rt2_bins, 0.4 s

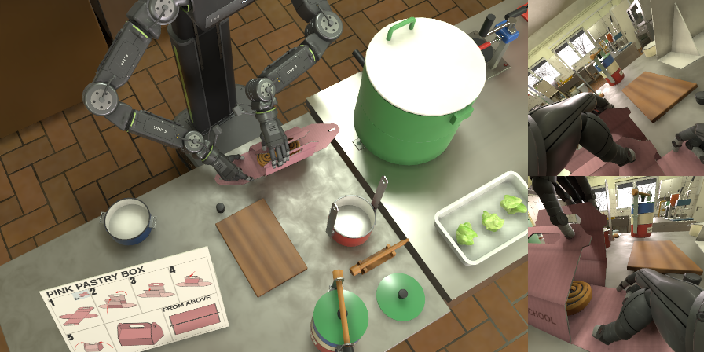R 471 -221 9, 16 69 -71, 98 -21 1, 44, tips 18 2 104, 12 80 104, 5 37 62, -8 34 55, -18 32 50. L 532 -172 130, 16 -17 -97, -96 19 -19, 62, tips 13 -5 105, 17 -79 105, 4 -80 105, -10 -79 102, -24 -84 88. Base. Camera 1170 -662 1628, -36 26 -90, 61 79 -1

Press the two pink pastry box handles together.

0 128 128 128 128 128 128 163 128 128 128 128 128 128 128 128 128 128 128 128 128 129 128 106 131 126 130 157 129 75 128 130 128 128 132 128 128 133 128 128 133 128 128 135 131 128 128 128
